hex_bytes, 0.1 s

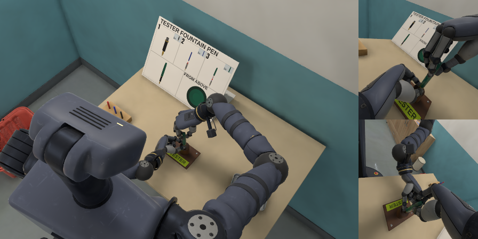R 20 1134 635, 0 100 0, -100 0 1, 1, tips 16 39 124, 26 58 127, 5 52 124, -10 43 56, -22 42 51. L 11 1210 633, 83 50 23, 26 0 -96, 0, tips 14 -39 123, 16 -57 125, 7 -45 63, -10 -42 56, -22 -42 51. Base. Camera 1274, 0 85 53, 100 0 0

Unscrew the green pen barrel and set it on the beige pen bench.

7F97FE7FA8107FC583FFF800800800800800800800800800800800800800800800800800800800800800FFF800800800800800800800800800800800800800800800800800800
